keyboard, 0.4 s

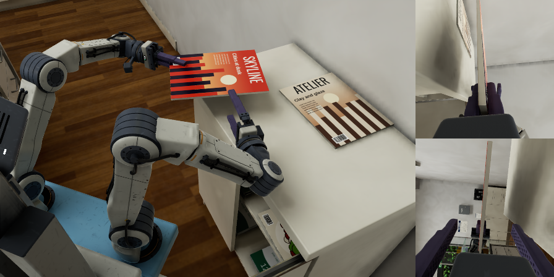R 55 605 675, -25 0 97, 0 100 0, 80. L -87 602 865, 88 0 -48, 0 -100 0, 7. Camera 1540, -1 73 68, 100 2 0

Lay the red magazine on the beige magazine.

R> d7 r2 w40 q8 x29 L> x7
